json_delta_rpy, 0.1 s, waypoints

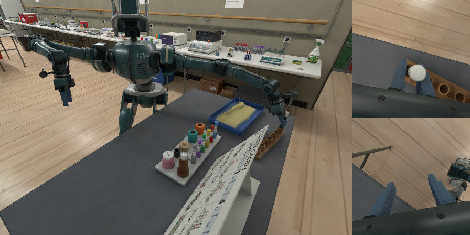R 427 -243 913, 18 0 -98, -92 -35 -17, 60. L 344 859 814, 24 48 -84, 89 -45 -1, 18. Base. Camera 1152 364 1333, -84 -7 -55, -9 100 1

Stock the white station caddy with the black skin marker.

{"right": {"position": {"x": 0.2, "y": 0.4, "z": 0.3}, "rotation": {"roll": -0.1, "pitch": 0.0, "yaw": -0.5}}, "left": {"position": {"x": -0.3, "y": -0.2, "z": 0.0}, "rotation": {"roll": -0.2, "pitch": 0.0, "yaw": -0.1}, "grip": 0.11}, "base": {"forward": -0.1, "left": 0.0, "turn_left": 0.0}}
